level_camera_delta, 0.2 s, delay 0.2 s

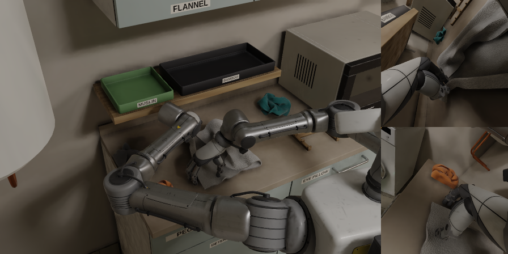R 51 980 993, 2 100 1, -97 2 -26, 73, tips 12 7 133, 25 95 135, 7 99 135, -12 94 131. L -17 942 1182, -19 93 31, -74 8 -67, 1, tips 17 -44 134, 25 -61 135, 6 -62 136, -11 -55 132. Base. Camera 996, 0 61 80, 100 1 0

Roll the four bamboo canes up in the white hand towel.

R506503502500500499436t505543492i498473497m499480499r500491500 L500500500500500500499t501484494i498510496m500506497r500500500
